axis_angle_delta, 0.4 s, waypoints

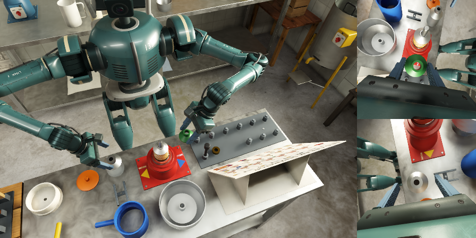R 347 -201 120, 1 49 -87, 100 0 0, 92. L 415 102 212, -1 -49 -87, -100 0 1, 54. Base. Camera 844 -93 926, -57 21 -80, 35 94 1

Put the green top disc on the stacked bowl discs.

right position: 0.0 0.0 0.0
left position: -0.6 -9.9 2.3; rotation: -0.43 -0.67 0.61 0.8; gripper: 4.5
base: 0.0 0.0 0.0
